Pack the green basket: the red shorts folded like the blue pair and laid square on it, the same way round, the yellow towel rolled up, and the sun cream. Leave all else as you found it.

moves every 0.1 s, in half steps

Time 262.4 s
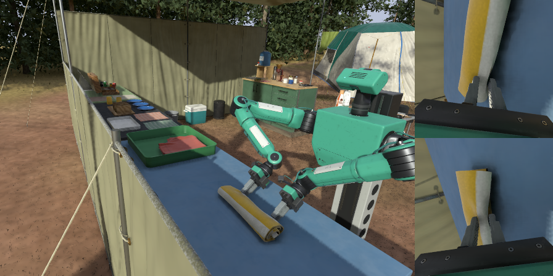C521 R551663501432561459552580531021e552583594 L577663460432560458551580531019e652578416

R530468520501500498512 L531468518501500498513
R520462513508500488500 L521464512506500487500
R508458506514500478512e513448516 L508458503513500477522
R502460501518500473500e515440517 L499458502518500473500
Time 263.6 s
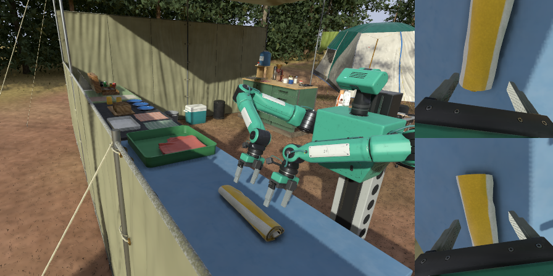C521 R550651503475596486582528550093e557567598 L575651460475596484582530549093e659566415

R476502486516500472511e494514465 L471502486516500472512
R471498486516500472500 L468500483518500473500
R470498487517500475506 L466500482518500473505
R474500488513500480500 L470500484514500478500
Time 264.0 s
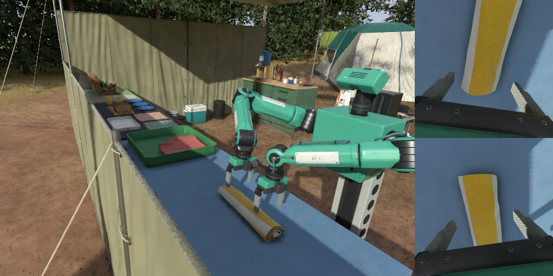C521 R543651500495600498586505552110e555571591 L567651456495600497586505551110e652573417

R482498491507500486500 L478498490509500487500
R493496496504500493500 L491498496503500495500
hold
hold
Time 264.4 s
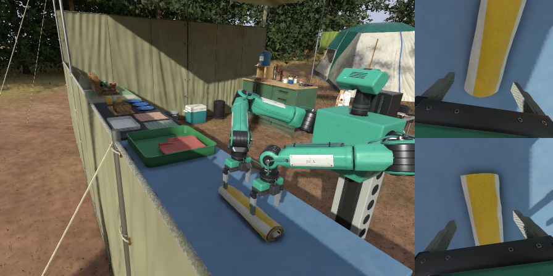C521 R541651498500600501586499552110e555573587 L565651455500600500586500551110e649576419

L503498499
R501502503 L503500499
R502510501 L505508503500498500500
R502520501498500499500 L507520504e493510503
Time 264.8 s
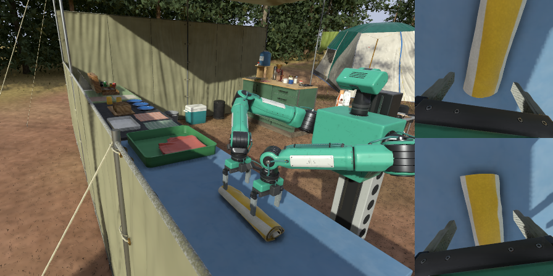C521 R541653499500600501586499552110e555573587 L565652456500600500585500552110e649576419

R502530501497500501500 L508532503e493512503
R502540501 L506540502
R504544501 L505542503500500500500
R503544499 L504544501
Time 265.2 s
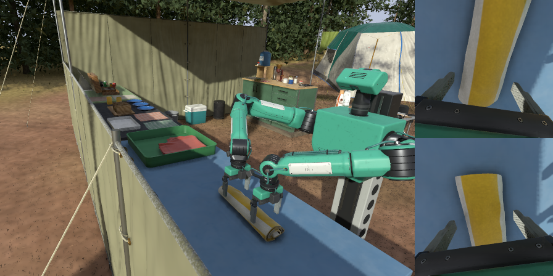C521 R541662499500600500586500552110e554578587 L566661456500600500585500552110e648580419

R503542499e496520488 L503544499
R502542501e496522488 L502542501
R502532501e497520491 L502534501
R502524501e498516492 L502522501
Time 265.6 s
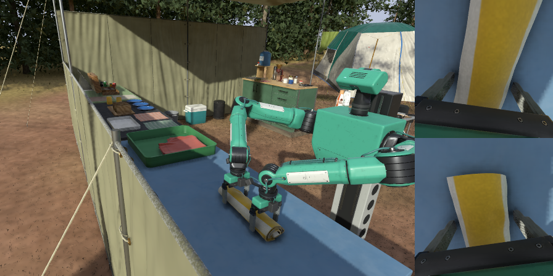C521 R541670499500600500586500552110e553582585 L566670456500600500585500552110e647585419

L503510499
R503500499
hold
R502498501500500500485 L502498501500500500485
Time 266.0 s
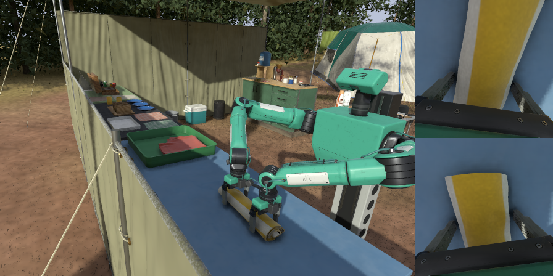C521 R541671499500600500586500552108e553582585 L566671456500600500585500552110e647586419

hold
R500498500
hold
hold
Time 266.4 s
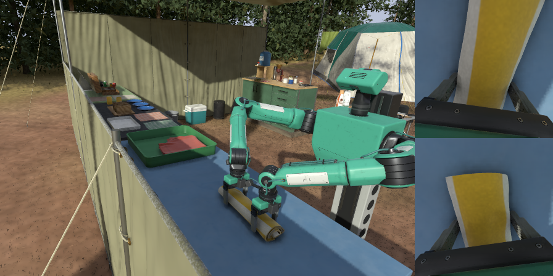C521 R541671499500600500586500552095e553582585 L566671456500600500585500552095e647586419

R502498501500500500485 L502498501500500500490
L502498501500500500490
L502498501500500500494
hold
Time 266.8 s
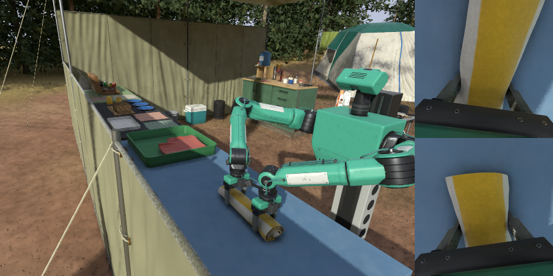C521 R541671499500600500586500552080e553582585 L566671456500600500585500552079e646586419

hold
L503498499
R502498501500500500490 L503498499500500500490
R503498499500500500490 L503498499500500500490
R503498499500500500492 L502498501500500500496
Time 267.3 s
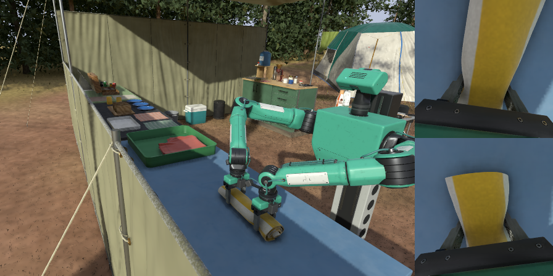C521 R541671499500600500586500552069e553583585 L566671456500600500585500552069e647586419

hold
R502498501
hold
R502498501500500500490 L502498501500500500490
L502498501500500500490
